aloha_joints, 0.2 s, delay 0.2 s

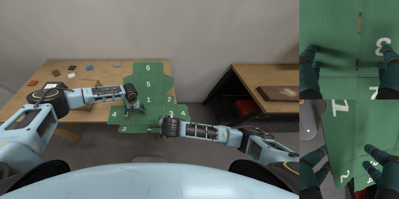R joints 32 38 -79 129 19 -92 82, 324 -82 900, 34 1 -94, 94 1 34, 60, tips 18 -41 131, 19 35 131, -19 35 131, -19 -41 131. L joints 68 29 -99 88 70 -70 -25, 448 102 864, 0 0 -100, -1 100 0, 112, tips 19 67 131, 19 -67 131, -19 -66 131, -19 67 130. Torso joints 806. Base. Head 0 56. Camera 118 -1 1494, 56 0 -83, 0 -100 0
[1.188, 0.511, -1.735, 1.544, 1.226, -1.221, -0.444, 1.00, 0.019, 0.067, 0.131, 0.019, -0.067, 0.131, -0.019, -0.066, 0.131, -0.019, 0.067, 0.130, 0.557, 0.666, -1.381, 2.248, 0.325, -1.614, 1.425, 0.54, 0.018, -0.041, 0.131, 0.019, 0.035, 0.131, -0.019, 0.035, 0.131, -0.019, -0.041, 0.131, 0.806, 0.000, 0.000, 0.000, -0.001, 0.978]

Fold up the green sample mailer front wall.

[1.170, 0.496, -1.747, 1.518, 1.215, -1.205, -0.453, 0.91, 0.018, 0.062, 0.133, 0.019, -0.065, 0.132, -0.019, -0.066, 0.131, -0.019, 0.061, 0.133, 0.690, 0.579, -1.202, 2.033, 0.646, -1.637, 1.232, 0.21, 0.018, -0.026, 0.129, 0.019, 0.018, 0.128, -0.019, 0.018, 0.128, -0.019, -0.020, 0.129, 0.805, 0.000, 0.000, 0.000, -0.003, 0.976]
